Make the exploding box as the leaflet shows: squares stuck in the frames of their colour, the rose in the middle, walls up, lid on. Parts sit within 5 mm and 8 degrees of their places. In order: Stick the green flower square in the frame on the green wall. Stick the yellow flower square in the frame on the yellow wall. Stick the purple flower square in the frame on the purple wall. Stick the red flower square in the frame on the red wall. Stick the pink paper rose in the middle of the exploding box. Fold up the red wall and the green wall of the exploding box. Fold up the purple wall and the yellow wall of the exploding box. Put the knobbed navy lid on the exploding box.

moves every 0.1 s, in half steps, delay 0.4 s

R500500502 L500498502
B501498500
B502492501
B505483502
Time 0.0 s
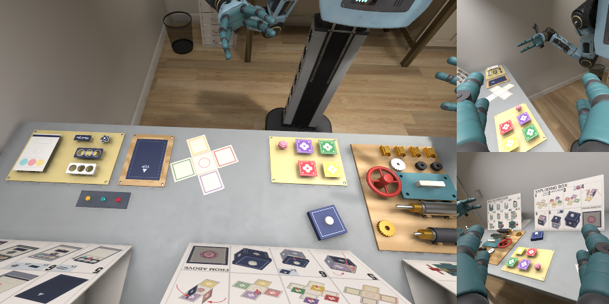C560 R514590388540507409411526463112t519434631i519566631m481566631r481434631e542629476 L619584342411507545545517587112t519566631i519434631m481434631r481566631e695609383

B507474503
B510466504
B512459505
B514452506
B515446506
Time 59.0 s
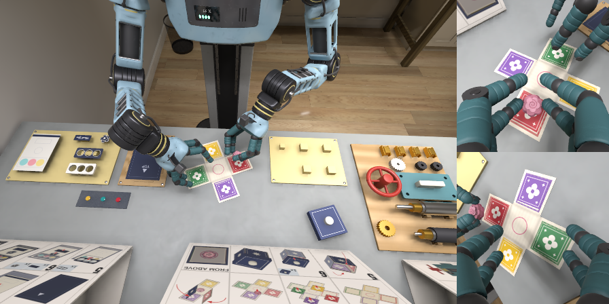C560 R477644321552585503434542438072t519458631i519547631m481547631r481453631e422623386 L504643331451570448427500568013t519516630i519486629m481480631r481519631e580631412

R466494487517518512500t500505500i500495500m500495500r500505500e482466475 L481514496
Rt500505500i500495500m500495500r500505500 L492506500498500500500
Rt500505500i500495500m500495500r500505500
Rt500505500i500495500m500495500r500505500 L500500502
Rt500505500i500495500m500495500r500505500
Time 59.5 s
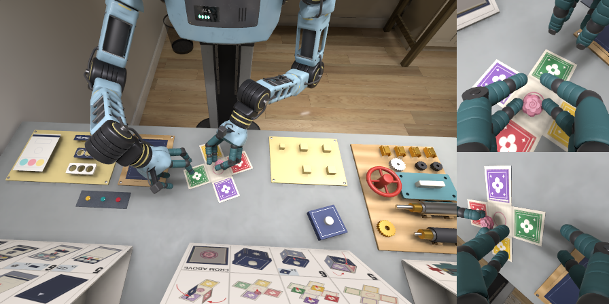C560 R465643316542590512417544464058t519466631i519540631m481539631r481461631e413612378 L492649327455570445422500563013t519516630i519486629m481480631r481519631e568634409

Rt500505500i500495500m500495500r500505500
Rt500505500i500495500m500495500r500505500
Rt500505500i500495500m500495500r500505500
R502498501t500505500i500495500m500495500r500505500 L502500501
Rt500505500i500495500m500495500r500505500
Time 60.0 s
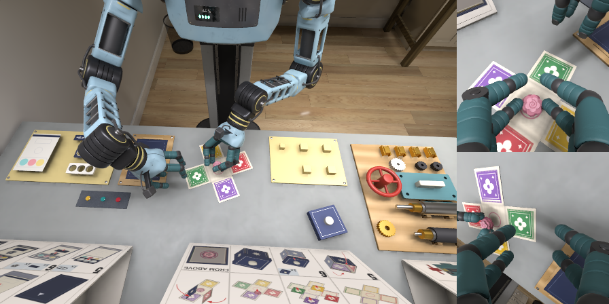C560 R463643315540591514415542469044t519473631i519533631m481533631r481467631e411610376 L491650326455570444422500563013t519516630i519486629m481480631r481519631e567634409

Rt500505500i500495500m500495500r500505500
Rt500505500i500495500m500495500r500505500
Rt500505500i500495500m500495500r500505500 L502498501
Rt500505500i500495500m500495500r500505500
Rt500505500i500495500m500495500r500505500
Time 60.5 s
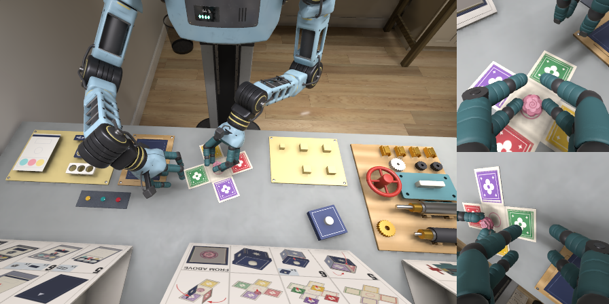C560 R463643315540591514415542469030t519480631i519526631m481526631r481474631e412610376 L491650326455570444422500563013t519516630i519486629m481480631r481519631e567634409

Rt500505500i500495500m500495500r500505500
Rt500505500i500495500m500495500r500505500
Rt500505500i500495500m500495500r500505500
Rt500505500i500495500m500495500r500505500
Ri500495500m500495500r500505500
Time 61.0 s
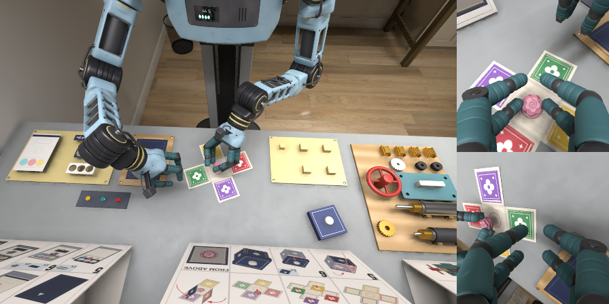C560 R463643315540591514415542469015t519488631i519519631m481519631r481481631e412610376 L491650326455570444422500563013t519516630i519486629m481480631r481519631e568634409

Ri500495500m500495500r500505500 L500500502
Ri500495500m500495500r500505500 L500504500
Ri500495500m500495500r500505500 L500510500500498500500
Ri500495500m500495500r500505500 L500516500
Ri500498500m500499500r500501500 L500518500
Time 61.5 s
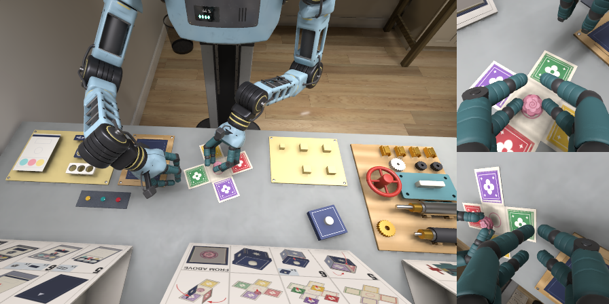C560 R463643315540591514415542469001t519495631i519513631m481512631r481488631e412610376 L492650326455570444422500563013t519516630i519486629m481480631r481519631e568634409

Rt500504498i500494497m500495498r500505498 L500516500
L500510502
L500506502t500501500i500498501m500505499r500496499
L500502502t500506501i500493502m500500499r500501500
Lt500509501i500489502m500495500r500505500
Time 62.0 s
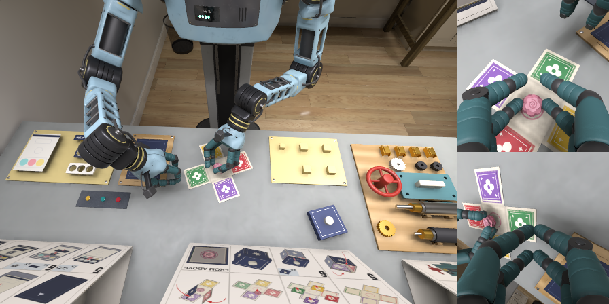C560 R463643315540591514415542469000t519495631i519509632m481507631r481493631e412610376 L491652326455570444422500562013t519516630i519486629m481480631r481519631e567634410

Lt500508501m500495500r500506500
Lm500495500r500505500
Lm500497500r500503500
Ri500495498 Lt500501500i500498500m500499500r500501500
Rt500503499
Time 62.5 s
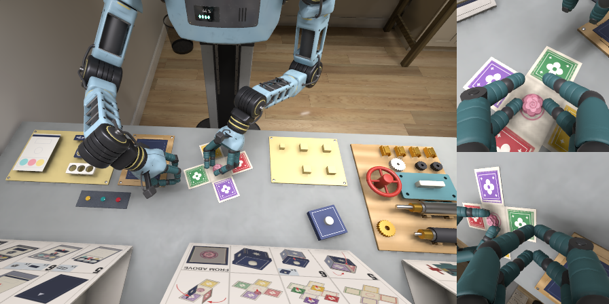C560 R463643315540591514415542469000t519496631i519508631m481507631r481494631e412610376 L491653326455570444422500562023t519520631i519481630m481479631r481521631e567634410

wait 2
Ri500496498 L500488502
L502478501
Rt500502499 L512470499
L523470495
R502500501 L534480488
Rr500504498 L537490481
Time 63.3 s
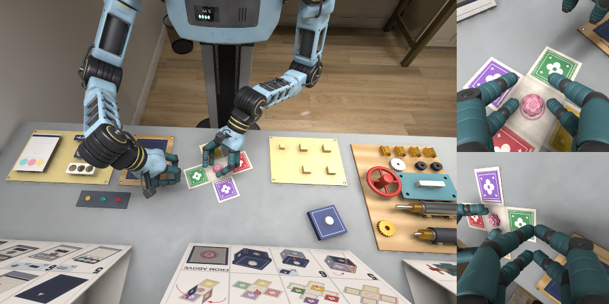C560 R463643315540591514415542469000t519496631i519508631m481507631r481494631e412610376 L491653326456570444422500562035t519525631i519474631m481474631r481526631e567634410

L527504483
Rm500496498 L516510490
L505514497
L502510501
L500506502
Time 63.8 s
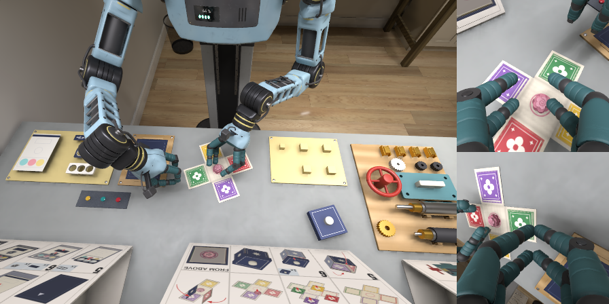C560 R463643315540591514415542469000t519495631i519508631m481507631r481494631e412610376 L496649324455570444422500562035t519525631i519474631m481474631r481526631e570634409

Ri500496498
L500494502
L502486501502498501500t500495500i500505500m500505500r500495500
Rr500503498 L511478502511490504500
R502502501m500497498 L519476504520482508500t500495500
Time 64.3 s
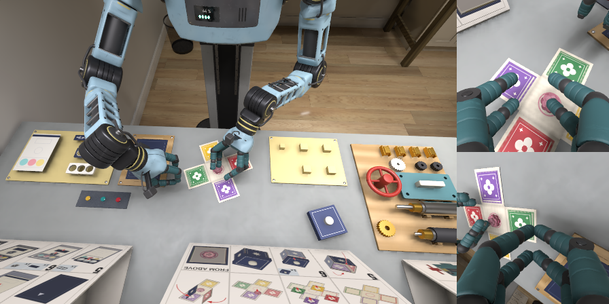C560 R463643315540591514415542469000t519495631i519508631m481506631r481494631e412610376 L497651323455570444422500562035t519525631i519474631m481474631r481526631e571634409

R503504503 L527480508529474510500t500495500i500505500m500504500r500495500
R505506503 L530484514533470511500t500495500i500505500m500504500r500495500
R507506504 L533490517533468511500t500495500i500505500m500504500
R507508504 L532494521535468510500t500495500i500505500m500504500r500495500
R509510504 L532500523535470510500t500495500i500505500m500504500r500495500
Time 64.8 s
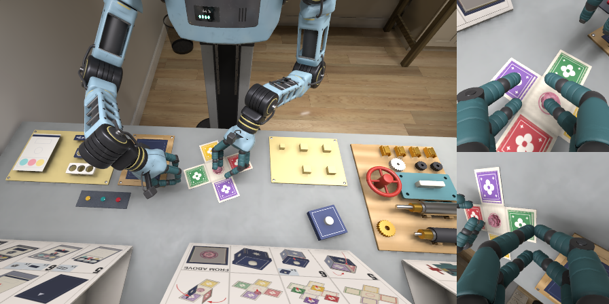C560 R463643315540591514415542469000t519496631i519508631m481506631r481493630e412610376 L499648323457571445419496559026t519521631i519479631m481478631r481522631e569634408

R509512504 L530502524535470510500t500495500i500505500m500504500
R509514504 L530504524535470510500t500495500i500505500m500504500r500495500
R512516506t500501499 L529504526535468510500t500495500i500505500m500504500r500495500
R512516506 L527506527535468510500t500495500i500505500m500504500e481502505
R510514506 L527508527535468510500t500495500i500505500m500504500r500495500
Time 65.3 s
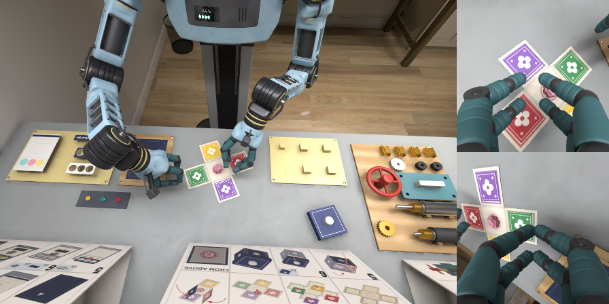C560 R464645316540591514415542469000t519496631i519508631m481507630r481493630e412611376 L505646326461580454410477537012t519513631i519485631m481484631r481515631e565635409

R509512504500500500500t500502499i500497499 L527508527535470510500i500505500m500499500r500495500
R509510504 L527508527535470510500
R507510504 L527508527535470510500t500497499i500504498m500503499r500497499
R507508504 L527510527535470510500t500495498i500506497m500507498r500496498
R505506503 L525510527533470511500r500497498
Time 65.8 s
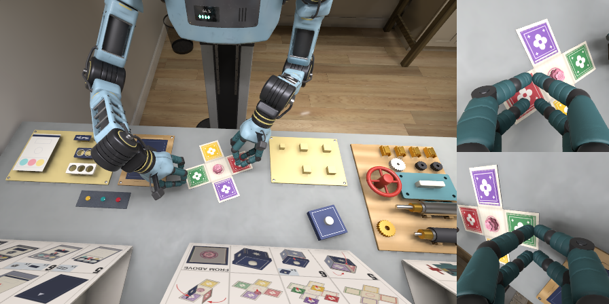C560 R466648316540591514415542469000t519495631i519508630m481507630r481493630e413612377 L511648331463587466407464510000t519506631i519492631m481489631r481509631e560635411

R505504503 L522510526531472509500
L517506519522480507500
R501502504
Lt500497498
R500500502
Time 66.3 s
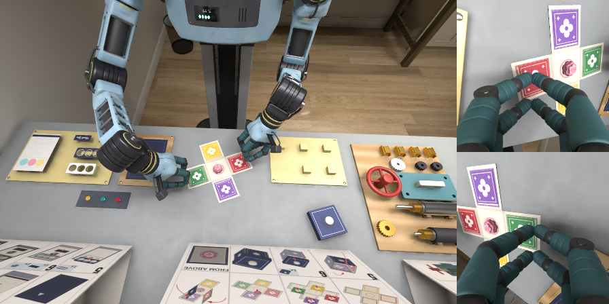C560 R468650317540591514415542469000t519495631i519508631m481507630r481493630e414613377 L516650337461590480411458481000t519505631i519493631m481492630r481505630e555635413

Ri500496498 Li500505498
hold
R500506502500500502500 L500508500501500498500
R502522501499500506500 L500522500503500493500
R502532501498498509500 L500532500502500491500t500497499
R503532503 L500534500i500504498
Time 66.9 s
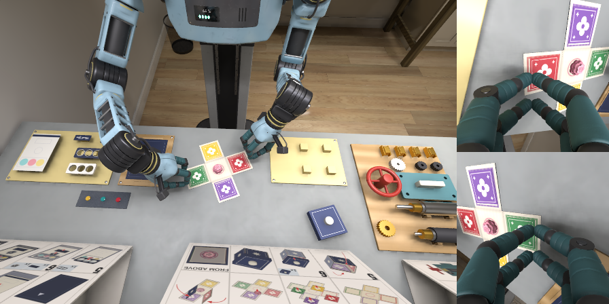C560 R468651317540591514415542469000t519495631i519508630m481507630r481493630e414613377 L518651339460590486415457469000t519505631i519493631m481492630r481505630e553635414

R503524503 L500526500
R505514505 L498516500
R507508504 L494508499
R509502504 L491502498t500498499
R509500504i500497499 L491500498
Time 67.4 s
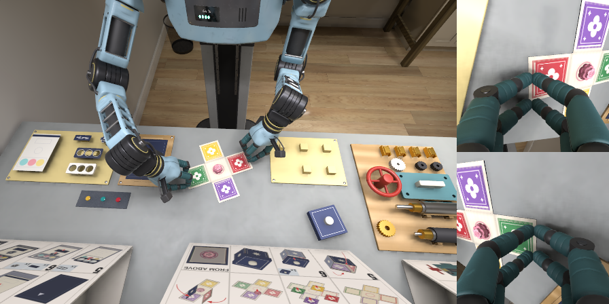C560 R468655317537592514414539468000t519495631i519508630m481507630r481493630e415613377 L518655338463592487414461468000t519505631i519493631m481492630r481505630e554635414

hold
R505494503t500503499 L498494500
R505484503499500502500 L498484500501500498500i500504498
R507474504497500507500 L494474499503500493500
R512464506495500513500r500503499 L489464498505500487500
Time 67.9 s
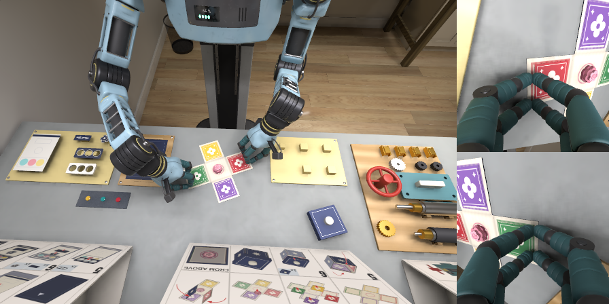C560 R469657317536592514413539468000t519495631i519508630m481507630r481494630e415614378 L517657338464592487413461468000t519505631i519493631m481492630r481505630e554635414

R514462507494500518500t500502499m500495498 L483460498506500482500t500498499e503494442
R518462508492500520500m500494498r500503499 L480460494508500480500e524490425
R518468508492500520500 L482468494508500480500e541486421
R518476506 L489478496507500484500t500498499e547484430
R512486506498500509500 L493488497i500506498e540488452
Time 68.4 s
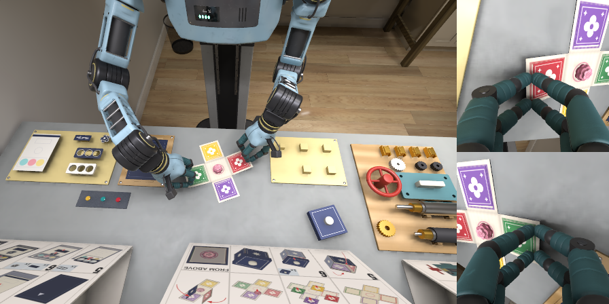C560 R470653318532594512412534467000t519496630i519509631m481508631r481494630e415613377 L516653338468594488412466468000t519505631i519491631m481492630r481505630e552635411

L498496500e527492473
R499504502500500500500 L503506503499500502500
R492516500503500493500m500494498 L510516506496500509500t500498499
R485526497505500487500 L514526507495500515500
R485530495508502480500 L516528509494502520500
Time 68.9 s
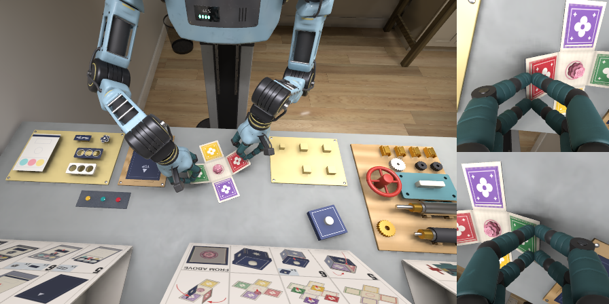C560 R473648318522597508409523466000t519496630i519509631m481509631r481495630e417611374 L514648337480598492408478466000t519505630i519491631m481492630r481505630e559633398

R483524496507502478500 L518524508493502522500
R483514496507502476500e495512513 L518514508491500523500
R480506494509500475500 L520508508489500525500
R480506494510500471500t500501499 L521506510488500527500
R483510496511500467500 L518512508487500534500
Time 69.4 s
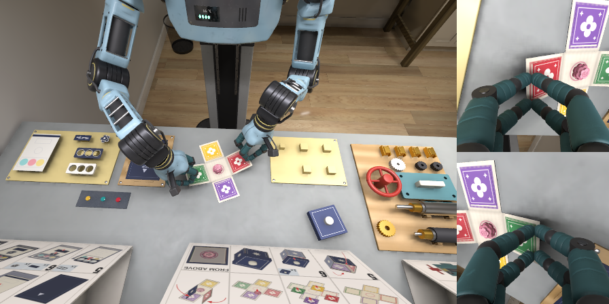C560 R471651318528595511411530467000t519496630i519509631m481508631r481495630e416612375 L515651338472595490410470467000t519505630i519492631m481492630r481505630e563634402

R487518499512500462500 L514516507486500536500
R492518500512500464500 L509520504488500536500
R496516501510500471500 L505516503488498529500
R502512501508500480500 L500512500492498520500
R507508504r500503499 L494506499i500504498
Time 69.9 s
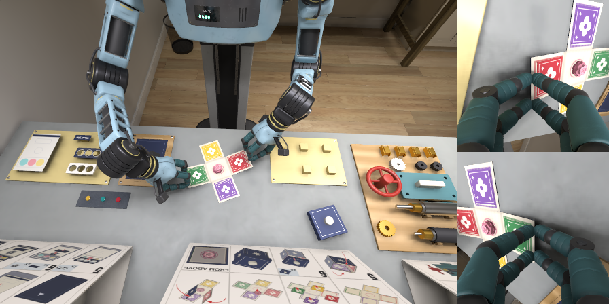C560 R468653316546587518418550470000t519495630i519508631m481507631r481494630e414613378 L519654339454587483418451471000t519505631i519492631m481492630r481505630e568635413

R509504504 Lt500498499
Rt500502499 L494502499
Rt500504499i500494498m500494498r500505498
Rt500505499i500494498m500492497r500507498 L498500500t500497498i500506497m500507497r500494497
Ri500494498 Lt500497499
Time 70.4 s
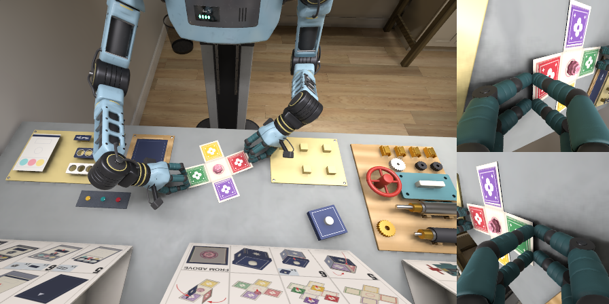C560 R468656317560577523428564474000t519495630i519508630m481507631r481494630e415614378 L519656339440577478428436473000t519505631i519492631m481492630r481505630e568634423

Rt500504499i500494498 Lt500497499i500506498
Rr500506497
R503496503 L499496502t500497499i500506498
R508486500500494500500i500493497 L493486506500494500500
R514472497499488502500 L488472509500488500500
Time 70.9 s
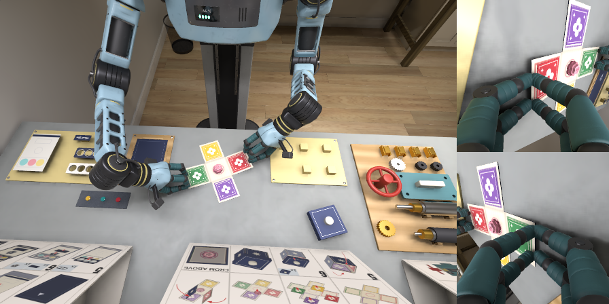C560 R468656317560577523428564474000t519498630i519506630m481507631r481495630e416614378 L518656338440577478428436473000t519503629i519495629m481492630r481505630e568634423

R521462493499484502500 L480462511500484498500t500496499i500507498
R527456494499482502500 L474458510500482498500
R532458497500480500500 L469458507501482498500
R537460500500480500500 L464460502502482500500i500509496
R540464505500480500500 L460464497502482500500t500494497i500510495m500508497r500493497
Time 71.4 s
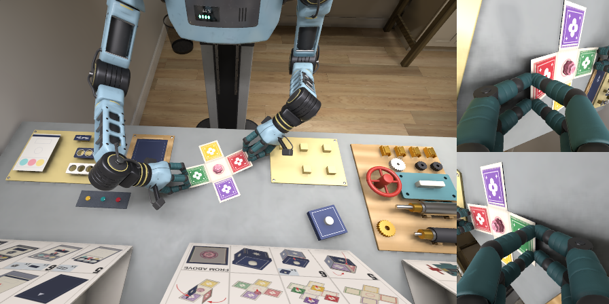C560 R469654316559577524429564471000t519499630i519506630m481507631r481495630e416614377 L517654339441577476429436471000t519503630i519494630m481492630r481505630e567634423

R545468508499480502500t500505498 L458470495502482500500t500495498i500508497m500506498r500494498e470504484
R546474512499480502500 L455474492502482500500e469504481
R549480515499480502500e522482481 L454480488500480500500
R550486519500480502500 L453486484501480498500i500507497m500505498
R548492522502482500500 L453490482500482500500i500507497e446500490
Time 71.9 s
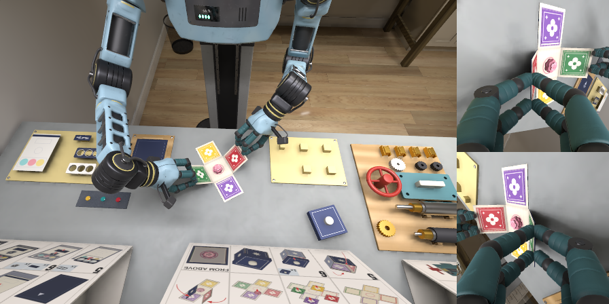C560 R475646315555578531433563462000t519497630i519506630m481507631r481495630e420609371 L511646340446578469432438461000t519503631i519495630m481493630r481505630e562635423

R542498523506488492500 L458496479494488508500e445498509
R536504524514492482500 L463502480488492517500e460496530
R532508523519496477500 L469508481481496525500
R528512522522498472500 L473512482478498528500
R525512521522500472500 L478514483478500528500t500493497
